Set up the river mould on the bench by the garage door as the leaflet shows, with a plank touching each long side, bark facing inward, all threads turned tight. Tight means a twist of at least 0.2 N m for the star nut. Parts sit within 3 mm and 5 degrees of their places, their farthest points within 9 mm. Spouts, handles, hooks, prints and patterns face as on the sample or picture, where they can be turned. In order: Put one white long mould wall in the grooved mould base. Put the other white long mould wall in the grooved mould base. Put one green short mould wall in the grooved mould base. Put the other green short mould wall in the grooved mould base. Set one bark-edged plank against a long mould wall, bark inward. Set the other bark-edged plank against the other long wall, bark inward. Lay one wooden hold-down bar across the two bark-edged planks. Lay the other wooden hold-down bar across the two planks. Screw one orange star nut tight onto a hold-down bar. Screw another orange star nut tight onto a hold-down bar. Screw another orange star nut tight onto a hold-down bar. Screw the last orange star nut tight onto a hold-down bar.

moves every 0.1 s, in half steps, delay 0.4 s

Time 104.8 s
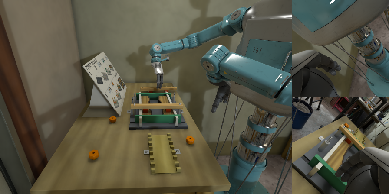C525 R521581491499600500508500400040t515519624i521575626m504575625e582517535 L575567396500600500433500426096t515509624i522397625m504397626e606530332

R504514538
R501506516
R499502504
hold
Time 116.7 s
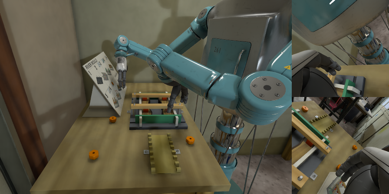C525 R471567455501600500502500400043t515517625i521576625m504576625e530540498 L532567393500600500433500426096t515509624i522397625m504397626e562530330

R508504553499520504500
R512506574501530506500
R515510591501536506500
R515510601501540508500
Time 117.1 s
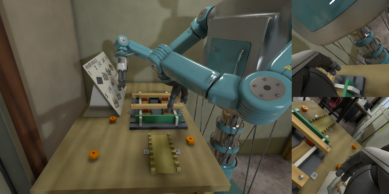C525 R471567458500600501499501400043t515517625i521576625m504576625e532541500 L532567393500600500433500426096t515509624i522397625m504397626e562530330

R516510606501542508500e572514548
R516510606502542507500e569512538
R516512606505542506500e565510533
R515512603505542506500e561508528
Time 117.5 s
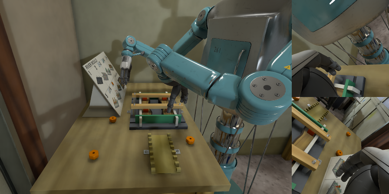C525 R474569476495600501474500403043t515517625i521576625m504576625e544544511 L532567393500600500433500426096t515509624i522397625m504397626e562530330

R515512603505542506500e557506520
R511510603505542506500e549506514
R500512604506546505500e534504508
R487512602506552505500
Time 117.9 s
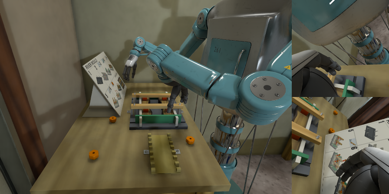C525 R477571498491599506446500416043t515517625i521576625m504576625e558547519 L532567393500600500433500426096t515509624i522397625m504397626e562530330

R469512592505556504500
R453512580503560502500
R437514568503560500500
R428520561503560500500
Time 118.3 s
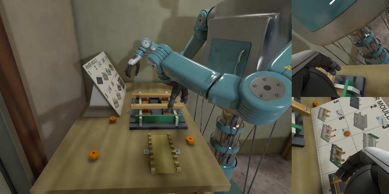C525 R477573520490599512421500439043t515517625i521576625m504576625e565547521 L532567393500600500433500426096t515509624i522397625m504397626e562530330

R424532559502560501500
R427542558502558501500
R434548553502554501500
R442546544502546501500
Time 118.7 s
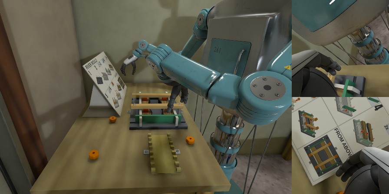C525 R466577536497599516403500477043t515517625i521576625m504576625e557546518 L532567393500600500433500426096t515509624i522397625m504397626e562530330

R457536531502534501500
R473522517502520501500
R485510506502510501500
hold
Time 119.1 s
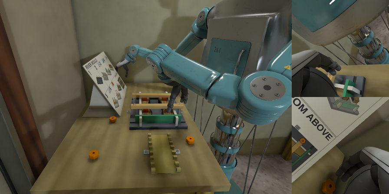C525 R453586548503599516401500516043t515517625i521576625m504576625e543543513 L532567393500600500433500426096t515509624i522397625m504397626e562530330

hold
hold
hold
R502508501
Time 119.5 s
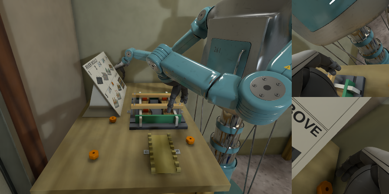C525 R450589550504599516403500526043t515517625i521576625m504576625e538540511 L532567393500600500433500426096t515509624i522397625m504397626e562530330

R503516500
R503528500
R501536498501500498500t500504500i500497500m500498500
R500532500t500506500i500495500m500496500
R500522500m500496500
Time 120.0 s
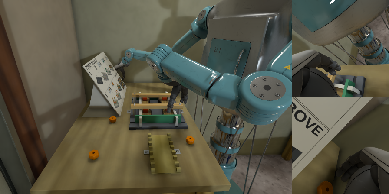C525 R450591550504599517403500526043t515517625i521576625m504576625e538541511 L532567393500600500433500426096t515509624i522397625m504397626e562530330

R500512500t500505500i500495500m500496500
Rt500505500i500495500m500496500
R500500500t500505500m500496500
Rt500500499i501500500m500496501
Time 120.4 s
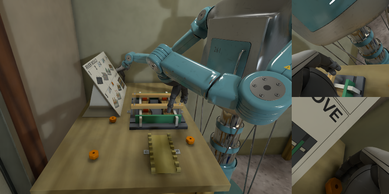C525 R450597550505598517403500526035t515522625i521572625m504572625e537541510 L532567393500600500433500426096t515509624i522397625m504397626e562530330

Ri500501500m500496501
Rt500505499i500497500m500500499
Rt501512498i500493499m500499499
Rt501515497i500492498m500498498
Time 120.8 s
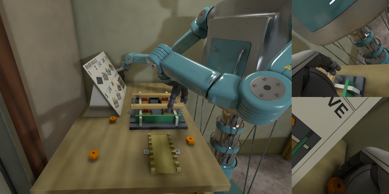C525 R450597550505598517403500526029t515524625i521569626m504568625e537541510 L532567393500600500433500426096t515509624i522397625m504397626e562530330

Rt501512498
Ri499492498m500496499
R500492500t501512497i499491498
R500484500
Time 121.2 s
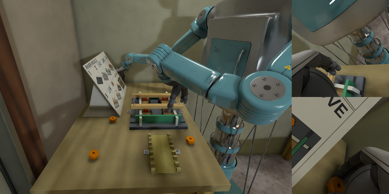C525 R450597550505598517403500526027t515526624i521569626m504568625e537541510 L532567393500600500433500426096t515509624i522397625m504397626e562530330

R500470500
R500460500t501513497
R500464500i500490498
R500476500
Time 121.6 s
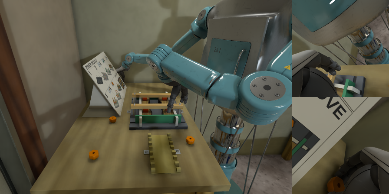C525 R450596550505598517403500526027t515526624i521569625m504568625e538541510 L532567393500600500433500426096t515509624i522397625m504397626e562530330

hold
Rt501514496i499490497m501496498
hold
R500498500
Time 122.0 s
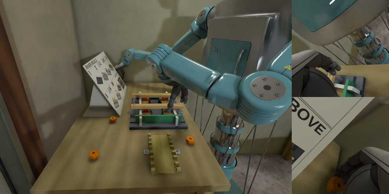C525 R450589550505598517403500526027t515526624i521569626m504568625e538541511 L532567393500600500433500426096t515509624i522397625m504397626e562530330

hold
hold
R508494493500492500500t501515496i500489497
R518484486500484500500t501516496m500495499
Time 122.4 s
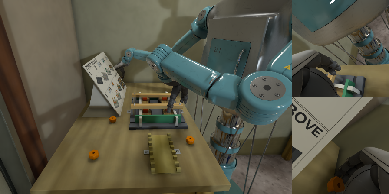C525 R450589550505598517403500526027t515526624i521569625m504568625e538541511 L532567393500600500433500426096t515509624i522397625m504397626e562530330

R534468471500470500500
R549456457500458500500e560526517
R564454448500448500500e569524521
R571458441497442500500
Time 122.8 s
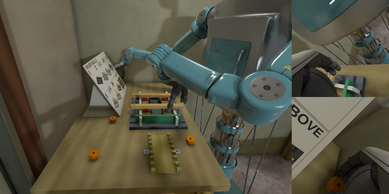C525 R452587549504598518402500520026t515526624i521569625m504568625e541542512 L532567393500600500433500426096t515509624i522397625m504397626e562530330

R572468439498438499500
R574478438498436499500
R568488431498436499500
R561492424498438499500
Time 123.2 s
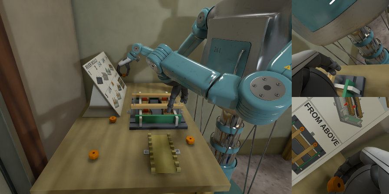C525 R464578538497598518401499485026t515526624i522569625m504567625e555547517 L532567393500600500433500426096t515509624i522397625m504397626e562530330

R549494410498440499500
R538494399497444498500e511506496
R522494392497448498500e493506490
R512494390498452499500e481504489
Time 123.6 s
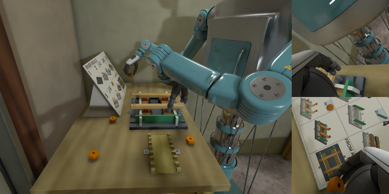C525 R477574524489598515417500444026t515526624i522569625m504567625e567548521 L532567393500600500433500426096t515509624i522397625m504397626e562530330

R509492390498454499500e474502488
R509492390498454499500e468502486
R509492390498454499500e461502481
R509494390498454499500
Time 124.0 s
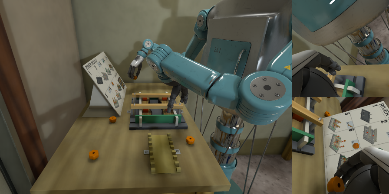C525 R483573502485598510444500417026t515526624i522569625m504567625e567548519 L532567393500600500433500426096t515509624i522397625m504397626e562530330

R508494392498456499500
R508494394497458500500
R507502410497462500500
R505510429498470499500
